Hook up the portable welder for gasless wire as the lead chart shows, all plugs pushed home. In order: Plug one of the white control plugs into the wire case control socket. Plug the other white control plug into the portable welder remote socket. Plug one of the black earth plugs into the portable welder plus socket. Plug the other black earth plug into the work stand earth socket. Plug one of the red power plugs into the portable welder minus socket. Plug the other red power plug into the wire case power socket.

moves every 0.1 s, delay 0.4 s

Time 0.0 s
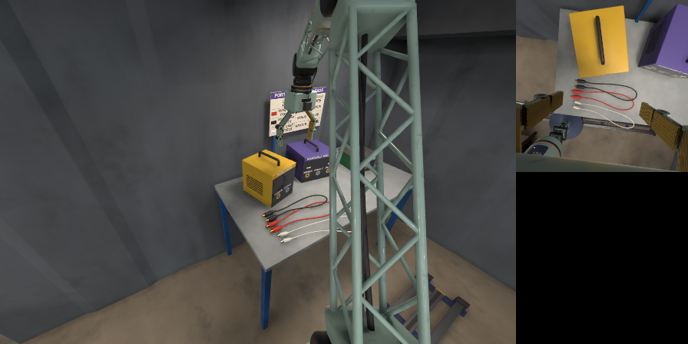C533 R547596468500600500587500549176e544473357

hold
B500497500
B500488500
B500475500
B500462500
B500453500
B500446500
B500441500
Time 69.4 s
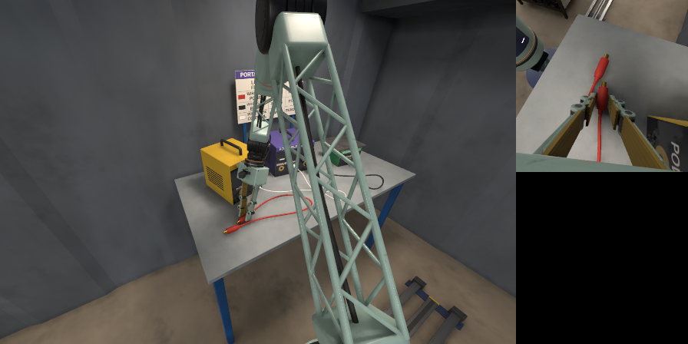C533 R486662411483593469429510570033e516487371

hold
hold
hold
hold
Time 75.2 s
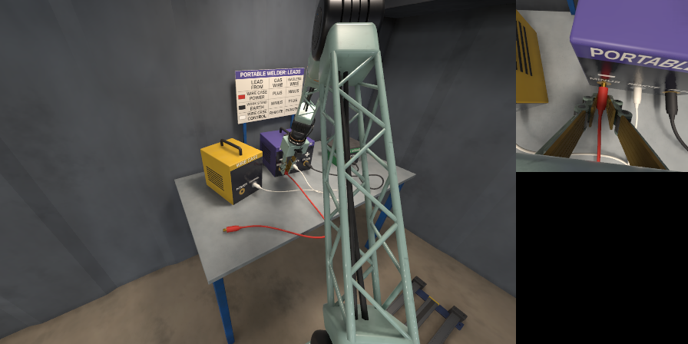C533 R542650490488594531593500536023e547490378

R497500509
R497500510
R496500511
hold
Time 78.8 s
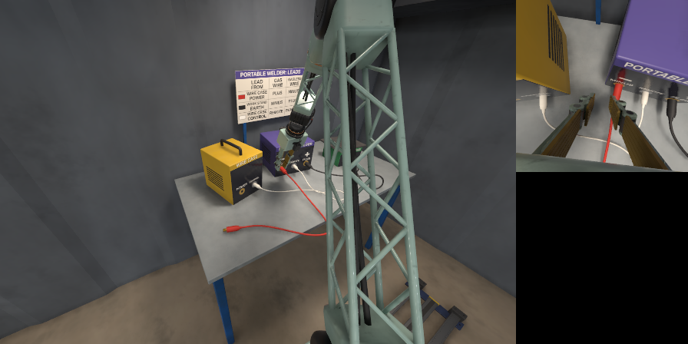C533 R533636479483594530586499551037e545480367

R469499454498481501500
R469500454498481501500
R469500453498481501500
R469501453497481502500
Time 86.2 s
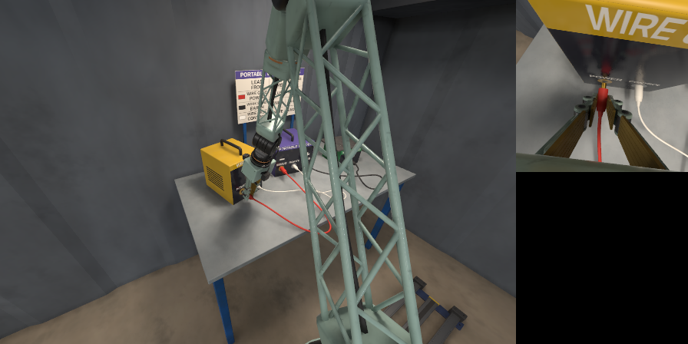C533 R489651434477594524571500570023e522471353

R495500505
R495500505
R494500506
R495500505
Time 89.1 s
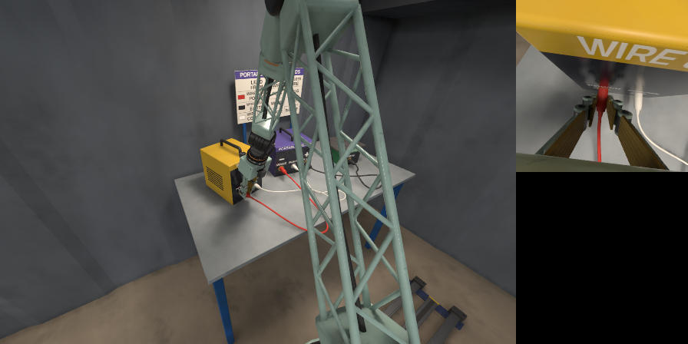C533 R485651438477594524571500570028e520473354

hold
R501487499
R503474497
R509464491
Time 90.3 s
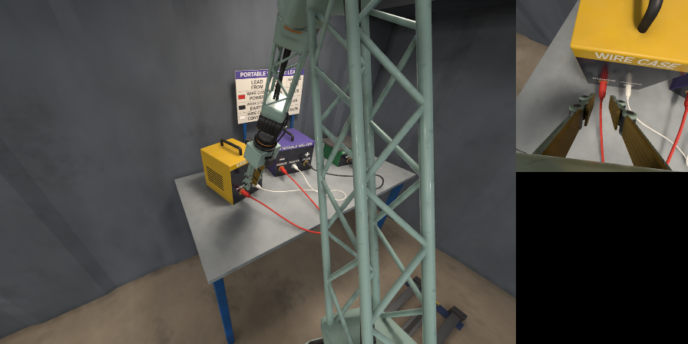C533 R494629429476594525571499570037e528460333

hold
hold
hold
hold
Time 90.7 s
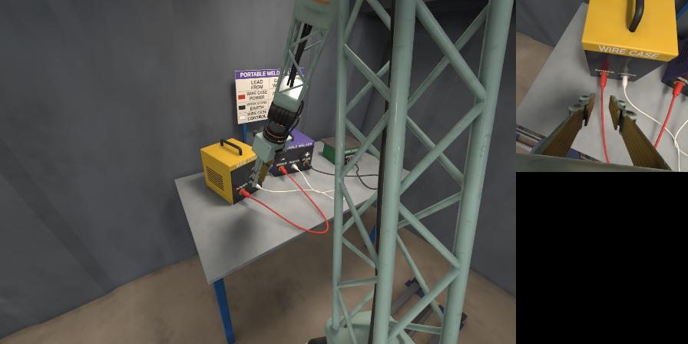C533 R502619421476594525572500570037e533454320

hold
hold
hold
hold
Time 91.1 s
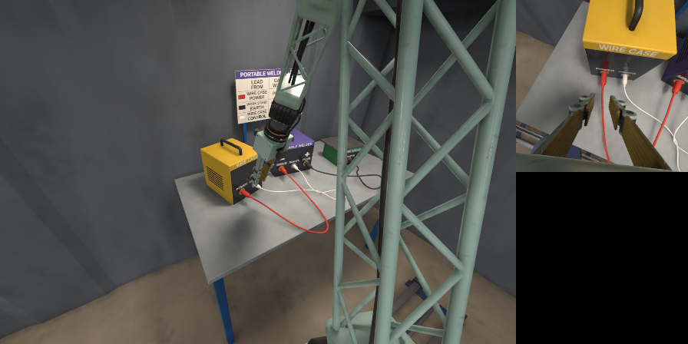C533 R502618421477594524572500570037e533453319

hold
hold
hold
hold
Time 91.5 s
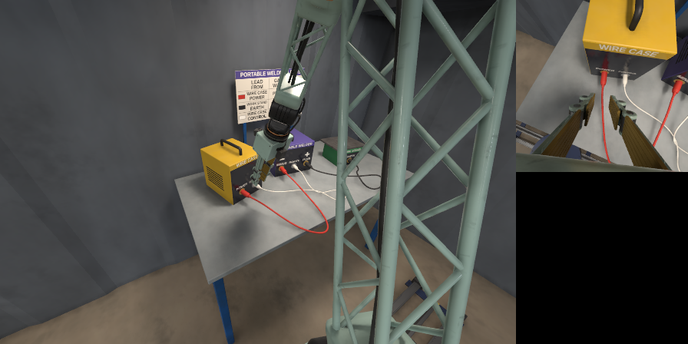C533 R502618421477594524571500570037e533453319

hold
hold
hold
hold
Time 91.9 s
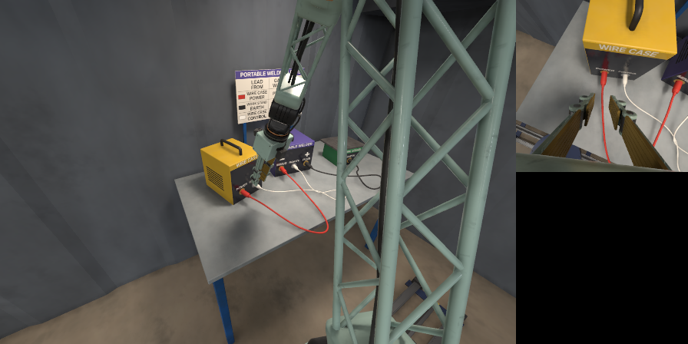C533 R502618421477594524571500570037e533453319

done
